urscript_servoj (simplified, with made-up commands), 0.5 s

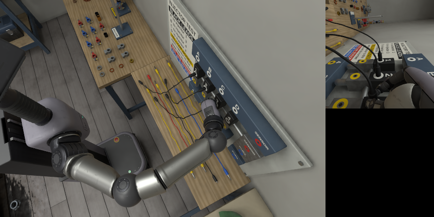R joints 121 52 54 65 -10 -55 -111, 630 -227 1127, 60 23 -76, 2 95 30, 1, tips 14 31 104, 14 50 105, 5 38 53, -8 36 47. Torso joints 777. Base. Camera 375 -426 1819, 10 38 -92, 89 -45 -8
servoj([2.1143, 0.9113, 0.9464, 1.1270, -0.1724, -0.9545, -1.9325])
rq_move(252)
set_thumb([0.014, 0.031, 0.104])
set_index([0.014, 0.050, 0.105])
set_middle([0.005, 0.038, 0.053])
set_ring([-0.008, 0.036, 0.047])
set_torso([0.777])
set_base([0.000, 0.000, 0.0000])

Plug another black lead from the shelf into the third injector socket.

servoj([2.1986, 0.8293, 0.8530, 1.1264, -0.3092, -0.9371, -1.8781])
rq_move(255)
set_thumb([0.016, 0.058, 0.091])
set_index([0.019, 0.023, 0.091])
set_base([0.000, 0.000, 0.0001])
